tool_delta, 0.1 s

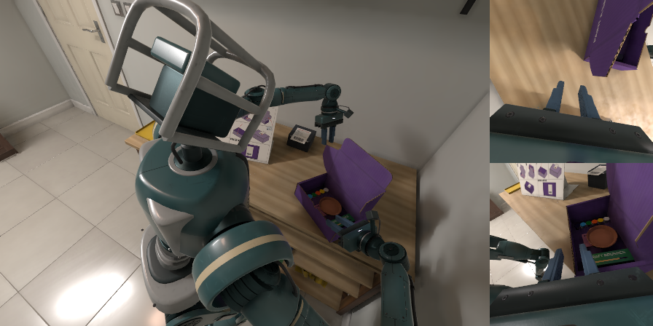R 325 668 390, -35 50 79, 91 0 41, 32. L 378 601 745, 14 94 -30, -91 0 -42, 28. Base. Camera 776, 2 71 71, 100 -3 0

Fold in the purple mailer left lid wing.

R490497517497500502497 L516495521499500503500 B500500500
